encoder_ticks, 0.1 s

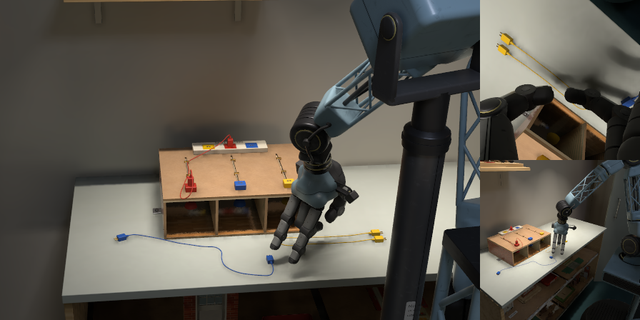R joints 27 15 52 129 138 -45 117, 550 104 72, 19 -21 -96, -45 85 -28, 14, tips 0 -21 158, 30 122 159, 0 17 160, -30 121 161. Torso joints 381. Base. Camera -853 616 985, 87 -19 -45, -21 -98 2
2352,2222,2644,3511,3623,1542,3376,14,0,-21,158,30,122,159,0,17,160,-30,121,161,381,0,0,2048

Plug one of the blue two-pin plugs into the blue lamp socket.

2357,2230,2670,3506,3645,1524,3168,13,0,-20,158,30,125,157,0,17,160,-30,126,157,381,0,0,2048
